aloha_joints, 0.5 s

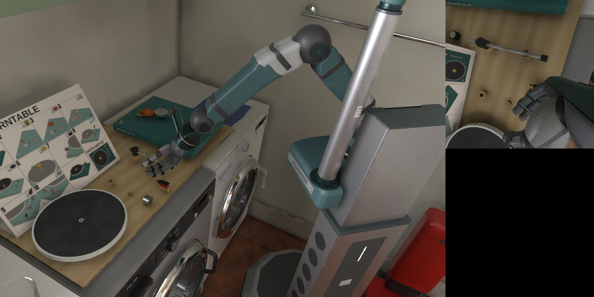R joints -83 39 99 8 151, 137 666 988, -18 91 -36, 35 -28 -89, 29, tips 15 25 125, 21 69 125, 4 69 125. Torso joints 670. Base. Camera -662 705 1678, 75 -26 -60, -26 -96 9
[-1.451, 0.672, 1.724, 0.145, 2.638, 0.30, 0.015, 0.025, 0.125, 0.021, 0.069, 0.125, 0.004, 0.069, 0.125, 0.670, 0.000, 0.000, 0.000]

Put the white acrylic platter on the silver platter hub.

[-1.606, 0.835, 1.535, 0.228, 2.988, 0.31, 0.015, 0.025, 0.125, 0.021, 0.069, 0.125, 0.004, 0.069, 0.125, 0.670, 0.000, 0.000, 0.000]
